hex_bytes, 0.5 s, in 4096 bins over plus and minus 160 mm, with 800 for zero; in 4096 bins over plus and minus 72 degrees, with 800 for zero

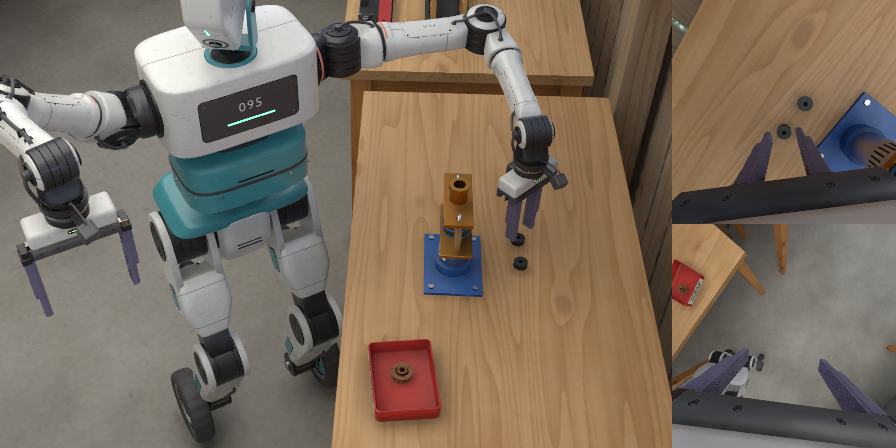R -404 1108 984, 0 100 0, -89 0 -45, 128. L 358 1434 1431, 1 100 0, -76 0 -65, 44. Camera 2301, -2 70 71, 100 2 0

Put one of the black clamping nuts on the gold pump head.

8008008008008008000007EE7FB977800800800A8B
